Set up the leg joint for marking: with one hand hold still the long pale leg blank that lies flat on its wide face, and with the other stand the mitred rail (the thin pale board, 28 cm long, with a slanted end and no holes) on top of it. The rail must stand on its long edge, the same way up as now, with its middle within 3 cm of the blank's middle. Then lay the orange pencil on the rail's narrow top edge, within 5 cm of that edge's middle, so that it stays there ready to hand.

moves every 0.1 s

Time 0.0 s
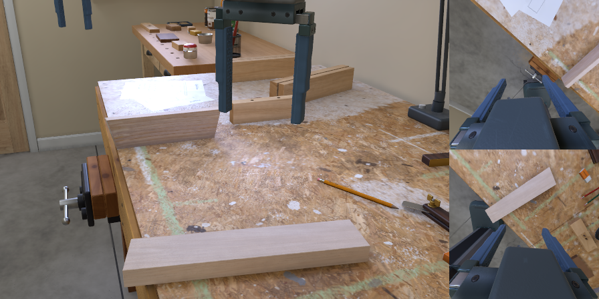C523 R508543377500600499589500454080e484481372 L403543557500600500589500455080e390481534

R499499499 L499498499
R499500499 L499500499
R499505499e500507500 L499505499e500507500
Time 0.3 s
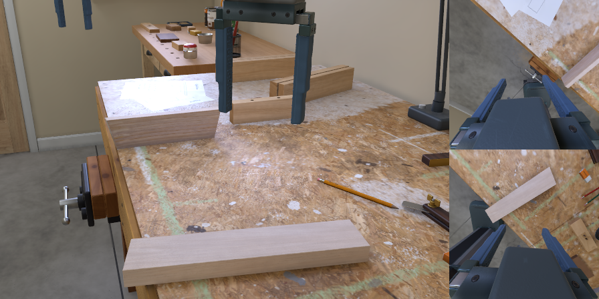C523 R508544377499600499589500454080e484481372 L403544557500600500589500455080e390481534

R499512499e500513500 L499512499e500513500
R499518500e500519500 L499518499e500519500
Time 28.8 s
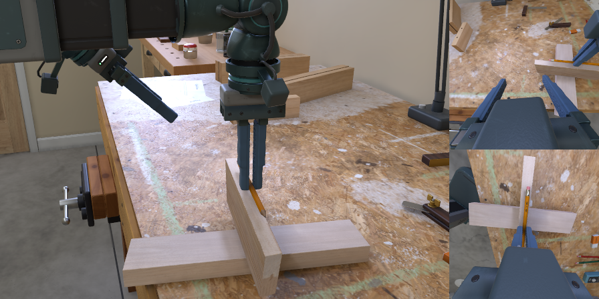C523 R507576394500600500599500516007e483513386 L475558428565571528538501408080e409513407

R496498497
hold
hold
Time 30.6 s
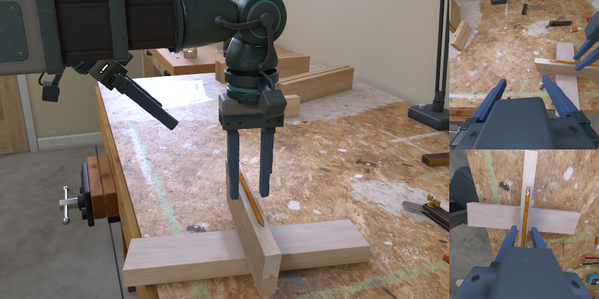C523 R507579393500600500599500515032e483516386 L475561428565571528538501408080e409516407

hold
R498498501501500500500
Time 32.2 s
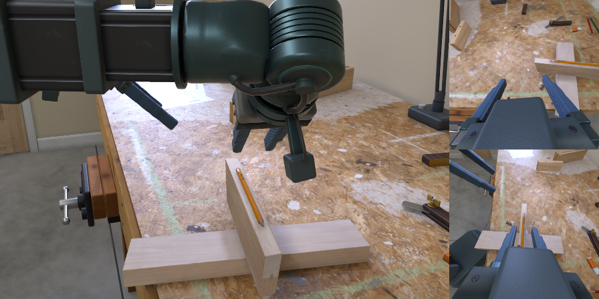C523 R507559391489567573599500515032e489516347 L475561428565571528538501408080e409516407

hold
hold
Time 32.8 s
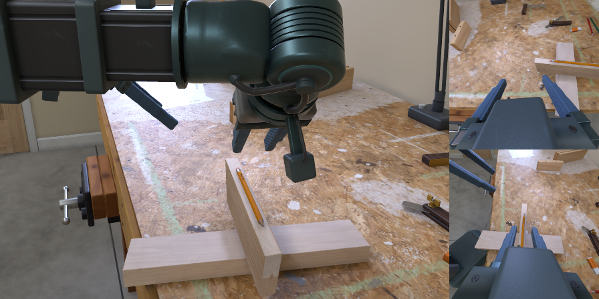C523 R507559391489567573599500515032e489516347 L475561428565571528538501408080e409516407

done
